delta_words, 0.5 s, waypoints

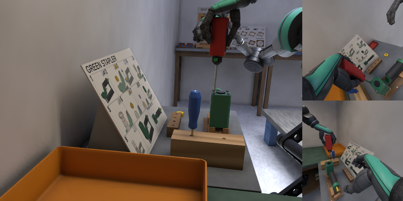R 234 89 1178, 8 78 -62, -83 -30 -47, 74, tips 15 2 125, 21 91 125, 4 91 125, -12 92 122, -28 93 108. L 194 67 888, -12 99 4, 90 12 -41, 36, tips 15 -18 124, 21 -69 125, 4 -68 125, -13 -63 121, -28 -65 109. Base. Camera 1186, 1 27 96, 100 -2 0

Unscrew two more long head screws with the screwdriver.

R left 1 down 1 tipaway 0 close 1t500500500i500500500m500500500r500500500l500501500 L down 1 near 1 tipright 1 close 15t502455483i499522493m501515495r501505498l500500500
